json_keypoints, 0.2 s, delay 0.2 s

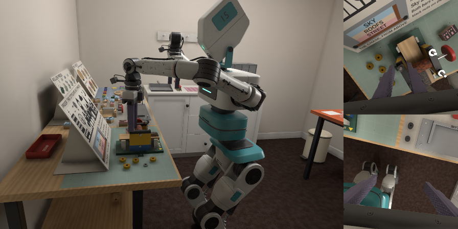R 262 -216 1082, 0 0 -100, 0 -100 0, 128. L 548 132 964, 0 0 -100, -41 -91 0, 34. Base. Camera 676 1054 1327, -30 -90 -31, -95 29 5
{"right": {"points": [261.6, -216.7, 1201.7, 261.7, -142.5, 1081.8, 261.5, -290.5, 1081.6]}, "left": {"points": [547.8, 131.7, 1083.6, 537.0, 107.4, 963.6, 559.1, 156.3, 963.7]}, "base": [0.0, 0.0, 0.000]}

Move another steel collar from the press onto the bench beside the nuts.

{"right": {"points": [261.3, -216.7, 1201.8, 261.6, -142.5, 1081.9, 261.3, -290.5, 1081.7]}, "left": {"points": [547.8, 131.8, 1080.2, 544.0, 122.8, 960.1, 552.2, 141.1, 960.2]}}
